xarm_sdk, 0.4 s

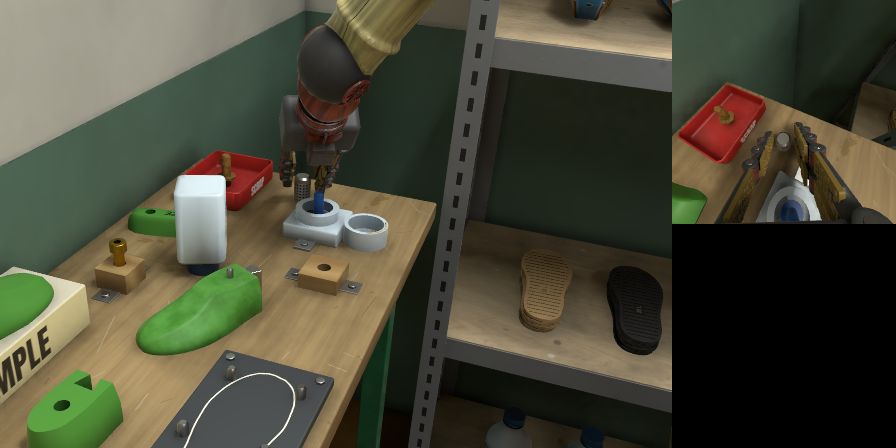R 585 -447 44, 7 -64 -76, -99 -11 0, 33. Camera 633 477 465, -9 -88 -47, -100 7 6
arm.set_servo_cartesian([585.4, -447.2, 43.8, -179.9, -40.3, -83.9])
arm.set_gripper_position(213)

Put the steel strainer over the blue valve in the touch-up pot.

arm.set_servo_cartesian([585.5, -447.2, 43.9, -179.8, -40.4, -83.9])
arm.set_gripper_position(78)
